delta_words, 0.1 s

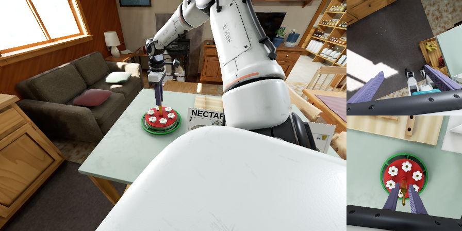R -71 384 575, 0 100 0, -18 0 -98, 28. L -431 117 -56, 0 100 0, 47 0 88, 128. Base. Head -62 40. Camera 525, 0 64 77, 100 0 0

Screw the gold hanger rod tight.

R right 1 ccw 25 L right 0 B500500500 E500500
